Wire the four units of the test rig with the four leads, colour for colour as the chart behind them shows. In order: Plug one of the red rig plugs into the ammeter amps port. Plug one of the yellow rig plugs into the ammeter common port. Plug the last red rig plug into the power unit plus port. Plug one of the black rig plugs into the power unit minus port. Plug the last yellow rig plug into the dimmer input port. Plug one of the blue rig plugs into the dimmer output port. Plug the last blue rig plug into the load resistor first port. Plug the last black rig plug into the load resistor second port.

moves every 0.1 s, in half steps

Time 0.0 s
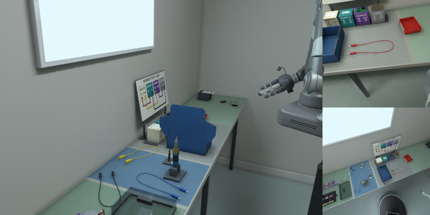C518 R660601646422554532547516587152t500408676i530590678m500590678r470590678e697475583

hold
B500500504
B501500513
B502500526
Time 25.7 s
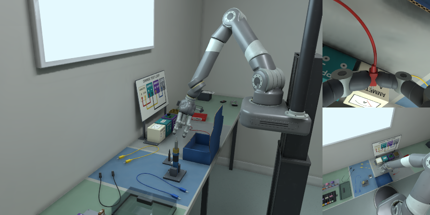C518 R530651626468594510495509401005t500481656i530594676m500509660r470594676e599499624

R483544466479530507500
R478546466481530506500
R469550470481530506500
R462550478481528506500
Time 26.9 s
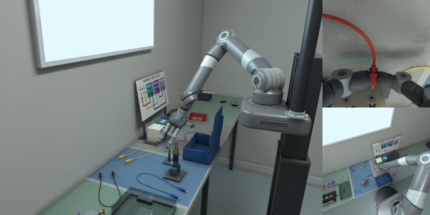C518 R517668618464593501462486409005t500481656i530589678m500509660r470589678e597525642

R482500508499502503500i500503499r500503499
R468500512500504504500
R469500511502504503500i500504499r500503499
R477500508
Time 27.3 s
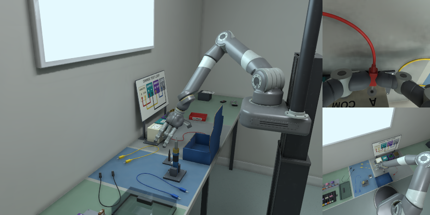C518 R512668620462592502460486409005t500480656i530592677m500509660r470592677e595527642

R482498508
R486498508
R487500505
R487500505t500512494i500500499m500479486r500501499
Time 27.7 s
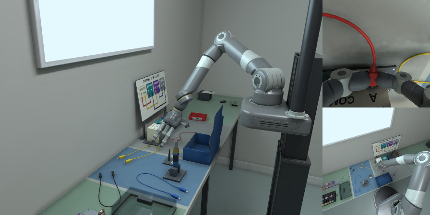C518 R509668622462592503460486409005t500480656i530594677m500509660r470594677e593527641

R487500505t500514493m500476483
R487500505t500516491m500473480
R483500507t500519489m500470476
R482500508t500521488m500467473
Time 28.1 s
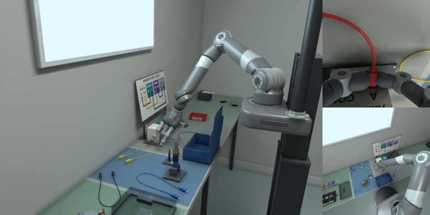C518 R508668622462592503460486410005t500480656i530594676m500509660r470594676e591527641

R480500509t500521487m500466471
R482502508
R479502507
R475502509
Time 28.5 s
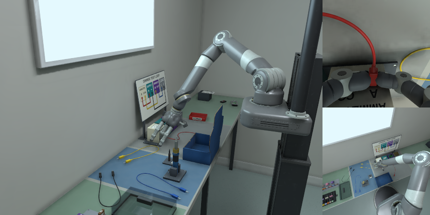C518 R507668623462592502460486410005t500481656i530594676m500509660r470594676e590527640

hold
hold
R489500504
R502500499
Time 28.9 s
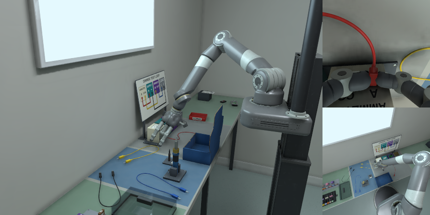C518 R507668623462592503460486410005t500481656i530594676m500509660r470594676e591527640

R503502498
hold
hold
Rt500520488i500500501m500467473r500499501
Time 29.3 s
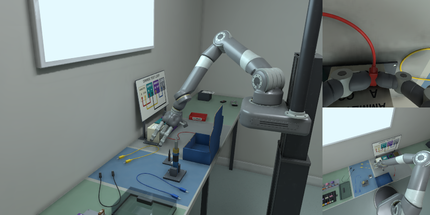C518 R507668623461592503460486409005t500481656i530594676m500509660r470594676e591527641

Rt500515492m500475482
Rt500505498i500499500m500490495r500499500
Rt500499500i500499500m500500501r500500499
Rt500498500m500502500r500501499
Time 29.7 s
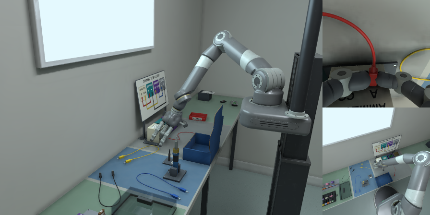C518 R507668623461592503460486409006t500480656i530593677m500509661r470593676e591527641

Rt500497500m500503500
Rt500496499m500504499
Rt500491501i500515492m500513499r500515493
Rt500491501i500517491r500520489
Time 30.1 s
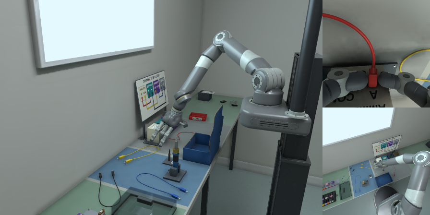C518 R507668622462592503460486409016t500476656i530596675m500515660r470597675e591527641

Rt500496502i500522487m500508500r500517490
Rt500502501i500518488r500516489
Rt500505501i500514490r500512491
Ri500509493r500510492
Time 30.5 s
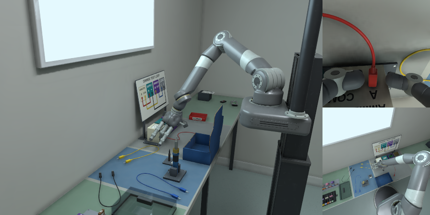C518 R507668622462592503460486409027t500473658i530620661m500523660r470619661e591527641

hold
Ri500502498
hold
R502496499t500495500m500505500
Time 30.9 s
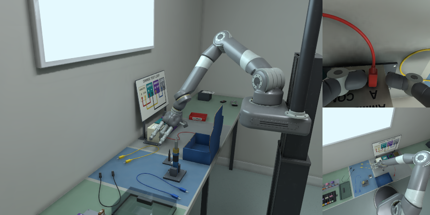C518 R507668622462592503460486409024t500475658i530624657m500523660r470624657e591527641

R507478496t500494500m500506500
R513456490
R506434478503496501500
R488424463507494500500
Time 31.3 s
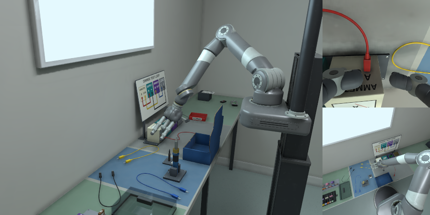C518 R508657619461592503462487408035t500470658i530624657m500528660r470624657e594518637

R460436447510492501500e474452455
R434456434512490500500e450478457
R422474432512488500500
R415486431513484502500
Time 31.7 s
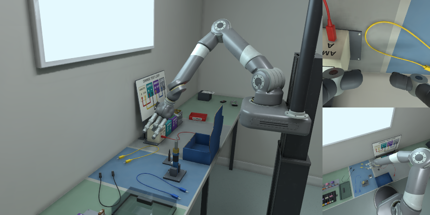C518 R494648605460591508470495405036t500469658i530624657m500529660r470624657e584512627

R415500431513482502500
R414510434510482501500
R411518438506482499500e428542467
R412520440502482499500
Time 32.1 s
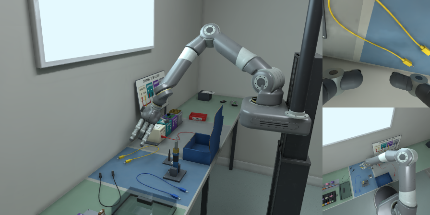C518 R475651591459591508483501401036t500469658i530624657m500529660r470624657e567518618

R413522441496484498500
R413526444492486498500
R414534446487488498500e453582495
R422542452485490497500e458594499
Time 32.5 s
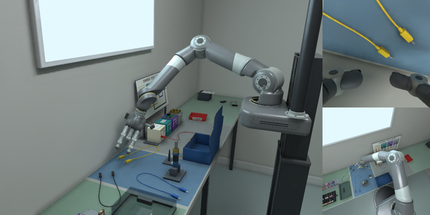C518 R456658578462592498493495400036t500469658i530624657m500529660r470624657e555532614

R445546469489494497500e467580496
R469546483494496501500
R487528494
hold
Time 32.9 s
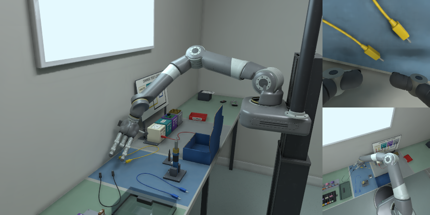C518 R449666574462592493496491401036t500469658i530624657m500529660r470624657e550546613

R502498503
R501500502500500500500
hold
R500500500
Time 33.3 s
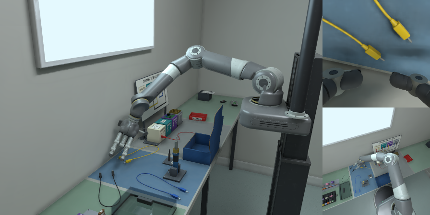C518 R450666574462592493496491401036t500469658i530624657m500529660r470624657e550545613

R503504501
R501526502500498500500
R499548503500494500500
R499552503500494500500
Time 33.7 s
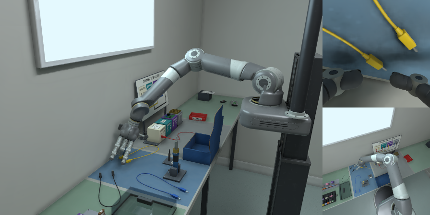C518 R450673575463592492499491400036t500469658i530624657m500529660r470624657e549549613

R501540502500496500500
R500530500
R500524500
R500516500
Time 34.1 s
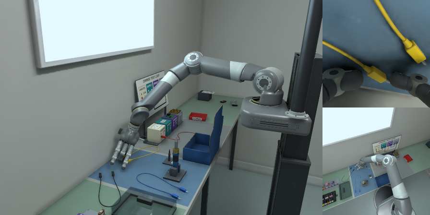C518 R450678575462592492500491400034t500471656i530624657m500529660r470624657e547554612

Rt500505501m500495500
Rt500504502
Rm500495500
Rm500495500
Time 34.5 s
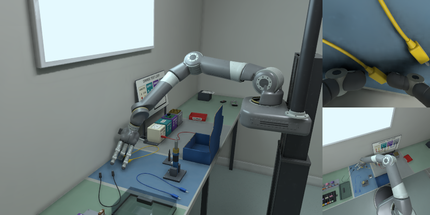C518 R449678576462592493500492400026t500474656i530624657m500524660r470624657e547554612

Rm500495500
Rt500496502m500495500
Rm500495500
Rm500495500
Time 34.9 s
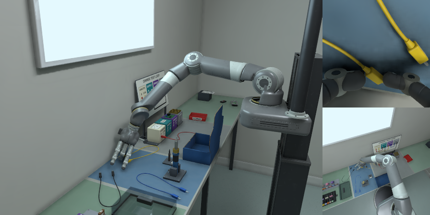C518 R449678575462592492500492400022t500473655i530624657m500518660r470624657e547554612

Rm500495500
Rm500495500
Rm500495500
Rm500495500
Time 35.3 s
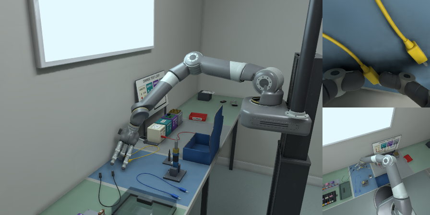C518 R449678575462592492500492400017t500472655i530624657m500513660r470624657e547554611

Rm500495500
Rm500495500
Rt500505501i500499501m500494496r500499501
Rt500515496i500494505m500481487r500494505
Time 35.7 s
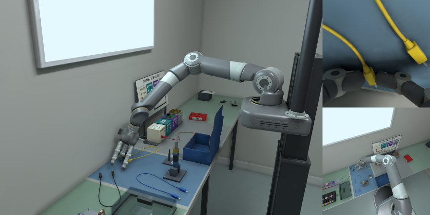C518 R449678575462592492500492400011t500473655i530624657m500507659r470624657e547554611

Rt500522491i500493506m500472477r500493506
Rt500522490i500492506m500471477r500492506
R503500494t500523489i500492506m500469476r500492506
R502484496i500492506r500492506
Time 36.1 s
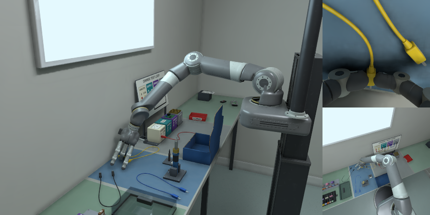C518 R450677575463592491500491400005t500478656i530617663m500507659r470615665e547554612

R500470500i500492506m500468474r500492505e508486509
R500464500t500520488i500492505m500469474r500492505
R502474499t500517490i500492505m500472479r500492505
R500486500t500514492i500492505m500477483r500492505
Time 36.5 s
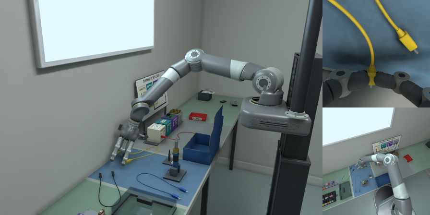C518 R450671575463592491500491400005t500479657i530607670m500507660r470605671e549550613

Rt500511494i500492505m500482488r500492505
R500500500t500512494i500492505m500480487r500491504
Rt500514492i500491504m500477484r500493504
R507492500502500499500t500518489i500494503m500473479r500495502
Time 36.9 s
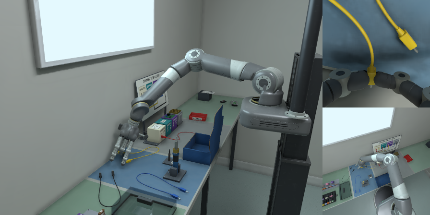C518 R450671575463592491500491400005t500478657i530597675m500507660r470596676e549550613

R522476506504502500500t500520488m500470476r500497501
R541462511509506499500t500522486i500498501m500467473
R564456514512508498500
R583458520515508498500t500519488m500470476e527412491
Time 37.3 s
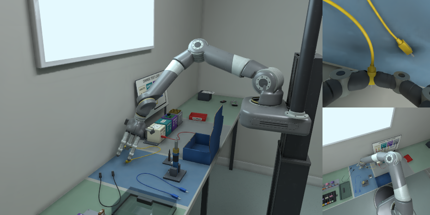C518 R461663577463593500495498400005t500479657i530595677m500507660r470593677e552537612

R593462525518510499500t500522486m500467473e532414491
R599466531513512499500r500501500
R599472536505512501500
R598480543496512505500
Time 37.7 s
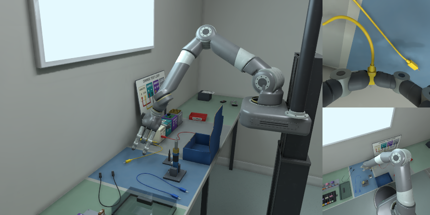C518 R482656585462592509487505401005t500479657i530594677m500507660r470595676e561519613

R598488550485514506500e582470563
R591494554479512507500e591486575
R582502555474510508500e598500578
R575506551473510509500e604516581
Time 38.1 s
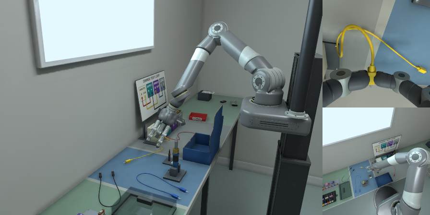C518 R501655596456590498478488403005t500479657i530594677m500507660r470595676e581515628

R571510556472510507500e613528581
R571514563470510508500e614532571
R569522571470512508500
R565528578469512506500t500521485m500468473
